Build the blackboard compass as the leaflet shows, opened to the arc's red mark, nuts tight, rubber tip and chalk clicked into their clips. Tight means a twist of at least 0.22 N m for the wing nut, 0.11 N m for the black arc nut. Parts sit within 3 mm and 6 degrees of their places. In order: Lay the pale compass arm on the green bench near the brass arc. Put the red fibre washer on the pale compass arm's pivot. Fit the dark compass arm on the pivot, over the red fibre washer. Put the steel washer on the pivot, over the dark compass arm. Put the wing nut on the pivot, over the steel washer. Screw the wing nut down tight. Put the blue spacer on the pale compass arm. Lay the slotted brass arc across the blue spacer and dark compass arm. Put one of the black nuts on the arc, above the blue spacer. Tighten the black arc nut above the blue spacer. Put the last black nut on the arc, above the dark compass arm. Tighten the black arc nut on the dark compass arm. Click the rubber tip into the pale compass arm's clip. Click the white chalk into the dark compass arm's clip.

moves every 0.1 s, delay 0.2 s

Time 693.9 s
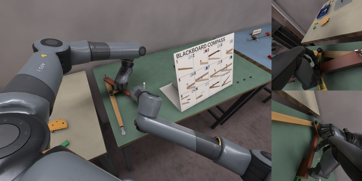C549 R507631348534584542431492572035t517511623i527582625m506544575r487540567e582597263 L479636372501600501547499588005t517471608i525442609m506455563r486457556e437557333 E525549

Li500499500
Lt500502500i500498500
Rt507500500 Lt500502499i500498499
Ri500501500 Lt500504500i501496500
Lt500507500i501491500m500501505r500502504
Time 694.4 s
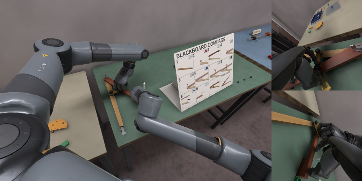C549 R507631348534584542431492572035t517511623i527582625m506544575r487540567e582597263 L479636371500600501553499585009t518474608i525440609m506455563r486457556e438557333 E525549

Lm500502507r500501505
Rt507500501 Lt500502500i501493500m500502508r500500506
Lt500498500m500500506r500501506
L500500502499490500500t500498500m500499505r500501505
Rt507500501i500500501 L501499503499476500500i500501500e499498500
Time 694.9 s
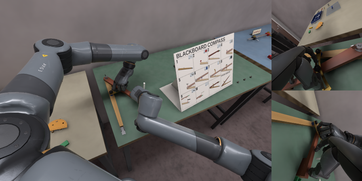C549 R507631349534584542431492572035t517511623i527582625m506544575r487540567e582597263 L479636371500600501553499585019t517480608i526431609m506457571r487458562e437557333 E525549

L502499503500462499500t500497499i500504499m500499500r500500501
Ri500499500 L502499503500452500500t500494498i499507498m500500497r500500497
L501501504499446500500t500499500i500500501m500500501r500500501e477498493
L501501505500444499500e470494491
L501501504500445499500i500497501m500500502e464491487
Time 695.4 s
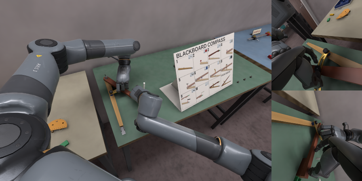C549 R507631348534584542431492572035t517511624i527582625m506544575r487540567e582597263 L480635372499600501493499600013t517475607i526435607m506456573r487459565e434557332 E525549

Rt507500500 L500501503499445499500e459487482
L500500504500444499500
L499501504500444500500
L499501503500446499500
L498502503500448499500e475477479
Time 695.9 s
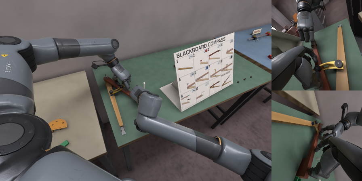C549 R507631349534584542431492572035t517511623i527582625m506544575r487540567e582597263 L480635374498600500406498535016t517476608i526432609m506456575r487459567e412549322 E525549

L498501502500456499500
L500501501500467499500
L500502501500474500500e494488492
L499501502501477500500
L500501501501477499500
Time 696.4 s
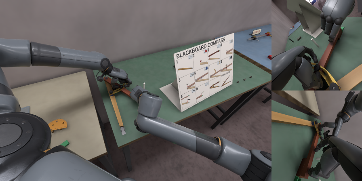C549 R507632349534584542431492572035t517511623i527582625m506544575r487540567e582597263 L478635375499600499406499467016t517476608i526432609m506456575r487459567e403541315 E525549

L500501500500476499500e490510491
L500501501499474500500e489517491
L499501502500472500500
Ri500500501 L499501503501472499500e491518493
L499500502501471499500
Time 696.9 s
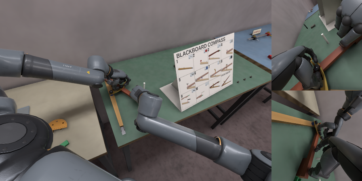C549 R507631349534584542431492572035t517511623i527582625m506544575r487540567e582597263 L478635374499600499430498429016t517476608i526432609m506456575r487459567e399542310 E525549

L498501501500468500500
L500500502500476500500
hold
L500502502500498500500
Ri500500499
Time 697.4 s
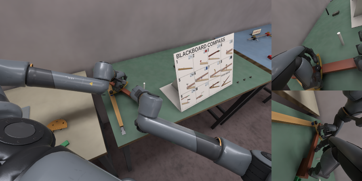C549 R507632349534584542431492571035t517511623i527582626m506544575r487540567e582597263 L477635374500600500471500404016t517476608i526432609m506456575r487459567e397550310 E525549

hold
hold
L501503501
L501505501500501500500t500499500i500501500
Lt500495500i500505500
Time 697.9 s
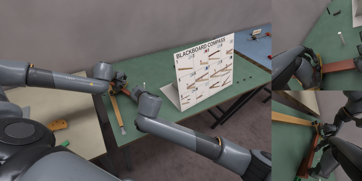C549 R507632348534584542431493572035t517511623i527582625m506544575r487540567e582597263 L477635374500600500471500404016t517476608i526432609m506456575r487459567e398551310 E525549

hold
Lt500496500i500505500
Ri500499501 Lt500501500i500505500
Lt500503500i500505500
Li500505500
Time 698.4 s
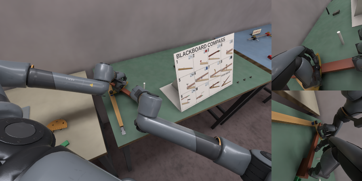C549 R507632349534584542431493572035t517511623i527582625m506544575r487540567e582597263 L477636374500600500471500404009t517473608i525438609m506456575r487459567e398551310 E525549

Lt500498499i500502499r500500499
Lt501494498i500504497m500500497r500500497
L500502501t501491497i500506496
Lt501495499i500504498m500500497r500500497
Lt500499500i500502499m500500497r500500497
Lm500500497r500500497
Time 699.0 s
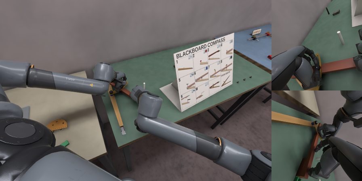C549 R507632348534584542431492572035t517511623i527582625m506544575r487540567e582597263 L477636374500600500471500404007t517472607i525441608m506456573r487459565e398551310 E525549

L501502502499506501500m500500497r500500497
L501502502499515501500m500500497r500500497
L502502502500525500500t501497499i500505498m500500497
L502502502500533500500m500500497r500499498
Ri500500499 L502502502499536500500t500495499i499506498m500500497r500499498e505482504
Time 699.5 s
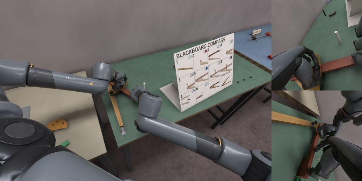C549 R507632349534584542431492572035t517511623i527582625m506544575r487540567e582597263 L478636374499600499461499408007t517471607i525440609m506456568r487459560e397550309 E525549

L502502502499531500500t500495498m500499498e509479508
L501501502500526500500t500494498i499507497m500499498r500499499
L501502502500524500500t501493497r500499499
L501502502500523500500t501492497i499508496e511494510
Rt507500501 L501502501500525501500
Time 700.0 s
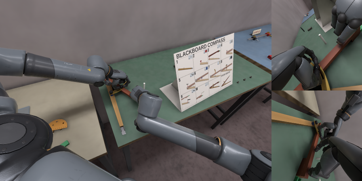C549 R507632349534584542431493572035t517511623i527582624m506544575r487540567e582597263 L478636374500600500415500448006t517471607i525442609m506455564r487458557e401541313 E525549

Ri500499501 L502502500499529501500
L502502500499532501500
L502501500499536500500e516514516
L502501499499544500500
Rt507500500 L503501499499550500500
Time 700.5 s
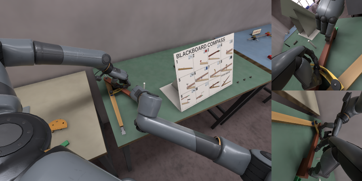C549 R507631349534584542431493572035t517511624i527582625m506544575r487540567e582597263 L479636374499600501400499496005t517470607i525442608m506455563r486457557e407545318 E525549

L502502498499553501500
L501502498499553501500e537517521
L501502497499553501500
L500502497499553501500
L500502497499553502500e535507512
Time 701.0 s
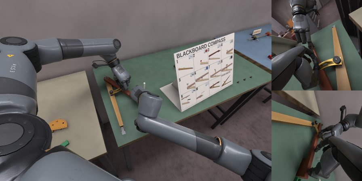C549 R507631348534584542431492572035t517511624i527581625m506544575r487540567e582597263 L480636373501600501430499571005t517470607i525442609m506455563r486457557e420553327 E525549

L499502497500553502500
L498502497500552502500
L498502498500546502500e515499504
L498502499500535501500
Ri500501500 L499502499500523501500t501495498i500505498
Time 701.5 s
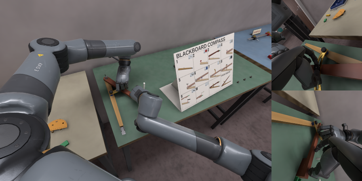C549 R506631348534584542431492571035t517511623i527582625m506544575r487540567e582597263 L479636372501600501528499596005t517470607i525442609m506455563r486457557e437556333 E525549

Lt500499500i500501500
Lt500501500i500499500
L499502500499501501500t500502500i500499500
Lt500502499i500498499
L499502500500500501500t500502499i500497499
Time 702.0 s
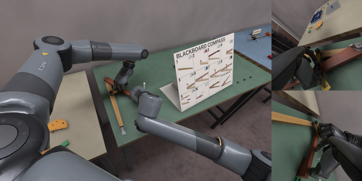C549 R507631348534584542431492572035t517511623i527582625m506544575r487540567e582597263 L479636372501600501553499585007t517472608i525441609m506455563r486457557e438555333 E525549

Lt500506500i501491500m500501503r500501503
Lt500506501m500500506r500502506
Lt500505500m500500506r500502507
Lm500500506r500501506
L501501502500495500500m500501506r500500505
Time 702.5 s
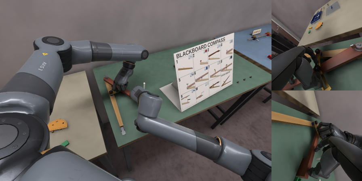C549 R507631349534584542431492572035t517511623i527582625m506544575r487540567e582597263 L479636371500600501553499585017t517478608i526433608m506456566r487459560e438555333 E525549

L501500503500482500500t500498500i500501500
L502499503500467500500t501494499i500505498m500500501r500500499
L502499503499455500500t501491498i500508497m500500497r500500497e490499498
L502500503499448500500t500500501i500498501m500500501r500500501
L501501504500445500500t499501500r500500502
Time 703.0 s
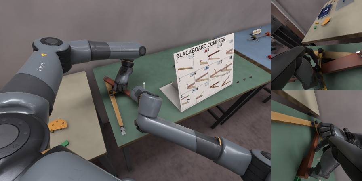C549 R507631348534584542431492572035t517511623i527582625m506544575r487540567e582597263 L479635372500600501521499598014t518476607i526435607m506456574r487459566e435556333 E525549

L501501504500445499500t499502501e465494488
L500501504500445499500e463488485
Re500503496 L500501504499445499500e461485481
L500501504500444499500e461484478
L499501504500445499500e465479476
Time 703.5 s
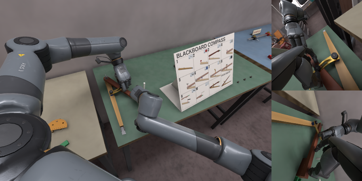C549 R507632348534584542431492572035t517511623i527582625m506544575r487540567e582597263 L480636373499600501428499569016t517476607i526431609m506456575r487460567e418551326 E525549

L498502503500449499500
L498502503500453500500
L499501502500463499500e487482486
L500500501501473499500
L500501501501477500500
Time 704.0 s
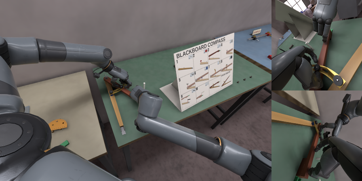C549 R507631349534584542431492572035t517511623i527582625m506544575r487540567e582598263 L479635375498600499402498482016t517476608i526431609m506456575r487460567e405541316 E525549

L500502501500478500500
L500502501500478499500
L500501501500477499500e489512491
L500501501500475500500
Ri500499500 L499501502500473500500e491518493
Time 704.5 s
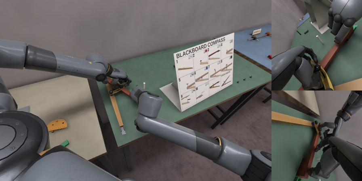C549 R507631348534584542431492572035t517511623i527582625m506544575r487540567e582597263 L478635374499600500418499443016t517476608i526431609m506456575r487460567e400540312 E525549

L499501503501472499500e491519493
L499501502501470499500
L499500502500469500500
L500500502500478500500
hold
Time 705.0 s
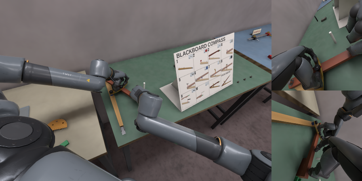C549 R507631349534584542431492572035t517511623i527582625m506544575r487540567e582597263 L478635374500600500458500409016t517476608i526431609m506456575r487460567e398548310 E525549

hold
hold
L500504501
L500505501499499500500t501497500i500503500
Lt500495500i499505500
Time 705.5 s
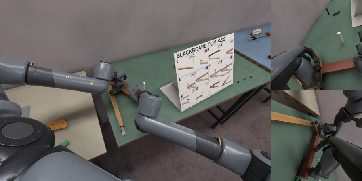C549 R507631349534584542431492572035t517511623i527582625m506544575r487540567e582597263 L478635374500600500470500405016t517476608i526431609m506456575r487460567e398549310 E525549

L500502502
Lt500497500i500505500
Ri500500501 Lt500503500i499505500
L500502502500500500500i499505500
Li499505500
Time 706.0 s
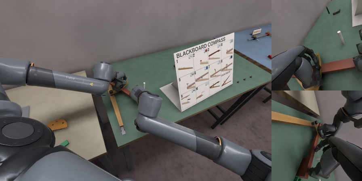C549 R507631349534584542431492572035t517511623i527582625m506544575r487540567e582597263 L477636374500600499471499404009t517472608i525438609m506456575r487460567e398549310 E525549

Lt501497499i500502498m500500499r500500499
Lt501493498i500504497m500500497r500500497
Ri500500499 Lt501490497i499507495
Lm500500497r500500497
Lt501495499i500506498m500500497r500500497
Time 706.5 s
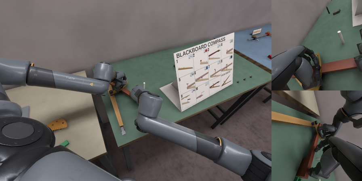C549 R507631348534584542430492571035t517511623i527582625m506544575r487540567e582597263 L477636374500600500471500404006t517471607i525441608m506456572r487459564e398549310 E525549

Rt507500501 L501501501500502500500t501498500i500504499m500500497r500500497
L501501502500509500500m500500497r500500497
L501501502500517500500m500500497r500500497
L502502502500526500500m500500497
L502502501499533500500
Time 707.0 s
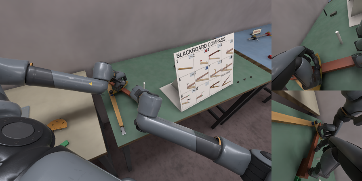C549 R507631349534584541431493572035t517511624i527582625m506544575r487540567e582597263 L477636374500600500459500409006t518471608i525441609m506456568r487459560e398548309 E525549

L502502501499534500500t500497499i500505498m500499498r500499499
Ri500500501 L502502502500530500500t500496498i499506497m500499498r500499499
L501502502500526500500t500495498i499507497m500499498r500499499
L501502501500524501500t500494498r500499499
Rt507499500 L501502501500525501500r500499499e510495510
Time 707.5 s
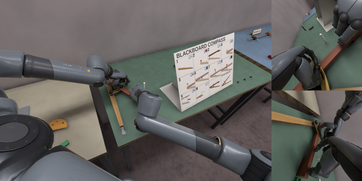C549 R507631349534584542431493572035t517511624i527582625m506544575r487540567e582597263 L478636375500600500419500441006t518471607i525441609m506455565r487459558e399544310 E525549

L501502501499528501500t501493497i500508495r500499499
L502502500499530500500
L502502500499532500500t501491497i499510496
L502501499500538500500
Rt507499500 L502501499500546500500e524517521
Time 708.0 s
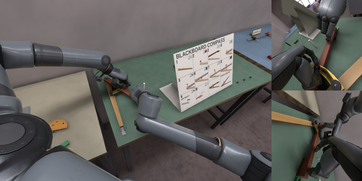C549 R507632349534584542431492572035t517511624i527582625m506544575r487540567e582598263 L479637374499600500400499493005t517470607i525442608m506455564r486457557e405546317 E525549

L502502499499551500500
L501502499499552500500
L500502498500552500500
Ri500501500 L500502498500552501500e538511518
L500502498500553501500
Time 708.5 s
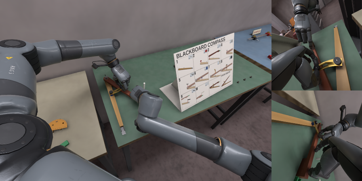C549 R507631348534584542430492571035t517510623i527581625m506544575r487540567e582598263 L480636373501600500434500575005t516470607i525442609m506455564r486457557e420555327 E525549

L499502498501553501500
L498503498501552501500e527502509
Rt507500501i500501500 L498503499501551502500
L498503499501543502500
L498503500501531501500i499508495
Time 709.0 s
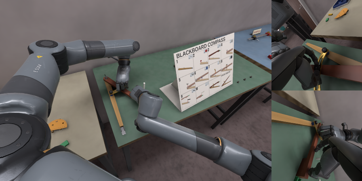C549 R507631348534584542430492571035t517511623i527582625m506544575r487540567e582598263 L479636372501600500515500599005t517471608i525443609m506455564r486457557e434558332 E525549

L498502500500518500500t501496499i500504498
L499502501500508501500t499500500i500501500
L499502501501502501500t500501500i500499500
Lt500502500i500498500
Lt500502499i500498499
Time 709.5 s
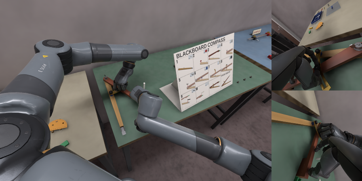C549 R507631348534584542431492572035t517511624i527582625m506544575r487540567e582597263 L479636371500600500553500585007t517472608i525442610m506455564r486457557e438558333 E525549

L500503502t500503499i500496500
Lt500507500i501490500m500501504r500502504
Lt500507500i501490500m500501507r500502506
Lt501506500i501491500m500501508r500502507
Li501494500m500500506r500501505
